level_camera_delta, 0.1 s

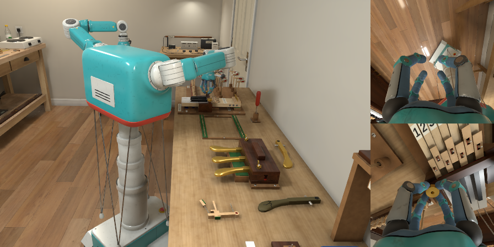R 146 519 1630, -1 100 1, -95 0 -30, 19, tips 0 -16 123, 17 0 122, 0 17 123, -16 0 123. L -380 391 1830, 1 100 1, 87 -1 50, 36, tips 0 25 123, 25 0 123, 0 -24 123, -25 0 123. Base. Camera 1460, 1 41 91, 100 -2 0

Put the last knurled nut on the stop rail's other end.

R500500498499557500485t500515491i479499489m502478488r523499486 L500500500500500500501t500500500i500500500m500500500r500500500
